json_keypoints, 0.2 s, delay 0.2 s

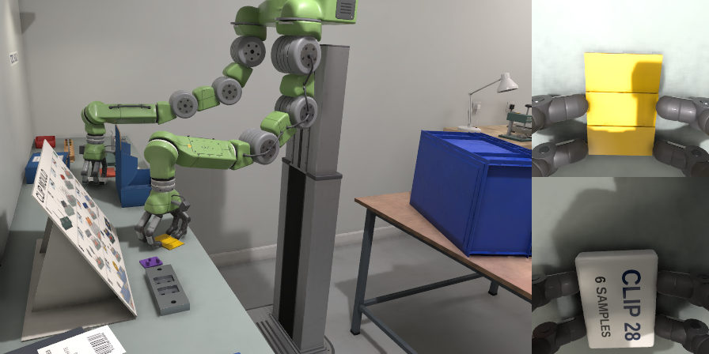R 646 -234 3, 7 -1 -100, 31 95 2, 48, tips 18 -33 134, 18 31 131, -18 31 132, -18 -32 132. L 499 315 -2, 1 0 -100, 87 49 1, 45, tips 18 31 131, 18 -30 131, -18 -31 131, -18 33 131. Base. Camera 682 1350 505, -40 -87 -29, -92 40 5
{"right": {"points": [638.0, -233.3, 123.0, 635.9, -266.6, 2.7, 657.1, -201.8, 3.8], "thumb": [18.4, -33.5, 133.9], "index": [18.4, 30.7, 131.3], "middle": [-18.4, 31.3, 131.7], "ring": [-18.4, -32.3, 132.0]}, "left": {"points": [497.9, 314.9, 118.5, 527.0, 331.3, -1.3, 470.0, 299.2, -1.7], "thumb": [18.4, 31.5, 131.3], "index": [18.4, -29.9, 130.8], "middle": [-18.4, -31.4, 130.8], "ring": [-18.4, 32.7, 131.1]}, "base": [0.0, 0.0, 0.000]}

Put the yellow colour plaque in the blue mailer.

{"right": {"points": [638.2, -232.8, 135.6, 638.8, -257.6, 15.4, 655.0, -208.0, 16.5], "thumb": [18.4, -25.4, 134.1], "index": [18.4, 20.3, 128.3], "middle": [-18.4, 19.5, 128.0], "ring": [-18.4, -19.2, 128.0]}, "left": {"points": [499.0, 315.1, 121.3, 520.1, 327.1, 1.4, 478.2, 303.5, 1.3], "thumb": [18.4, 28.7, 131.4], "index": [18.4, -23.4, 128.9], "middle": [-18.4, -24.3, 128.8], "ring": [-18.4, 25.6, 129.1]}}
